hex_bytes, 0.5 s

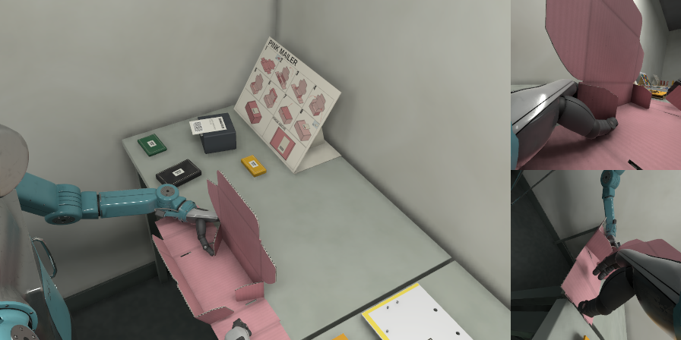R -3 994 524, 33 88 35, -50 -15 85, 60, tips 15 9 124, 21 84 125, 4 84 125. L -87 1028 839, 38 51 -77, -89 42 -16, 42, tips 34 -23 123, 20 -83 125, 4 -78 125. Base. Camera 1037, 0 66 75, 100 0 0

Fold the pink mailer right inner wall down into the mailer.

B0563F76974E4868395FA80080080080080080080080080080080080080080080078A800800800800800800800800800800800800
